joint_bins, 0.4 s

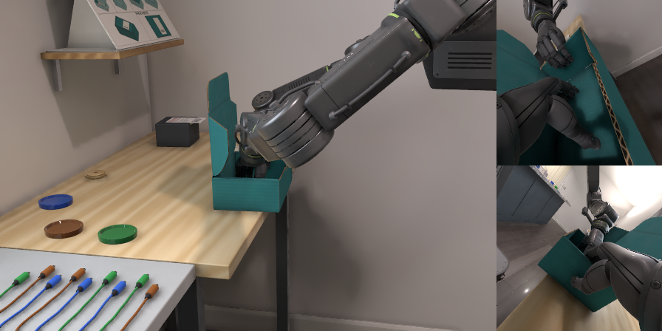R joints 55 31 -76 44 135 -80 -114, 511 -157 817, -9 41 -91, -25 87 42, 18, tips 13 33 102, 17 62 105, 3 64 104, -11 63 102, -23 66 92. L joints 47 24 -77 87 48 -44 -1, 490 -23 792, 6 0 -100, -46 89 -3, 81, tips 12 11 102, 18 -89 104, 4 -89 105, -11 -90 102, -24 -88 86. Torso joints 760. Base. Camera 19 1153 1221, 37 -89 -28, -93 -38 -3

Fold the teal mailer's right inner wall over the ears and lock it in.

135 128 109 124 147 129 121 0 129 133 124 128 123 126 128 123 127 129 124 128 128 125 127 128 128 128 129 128 128 128 229 129 128 128 128 128 128 128 127 129 128 128 128 128 128 128 128 128 128 128
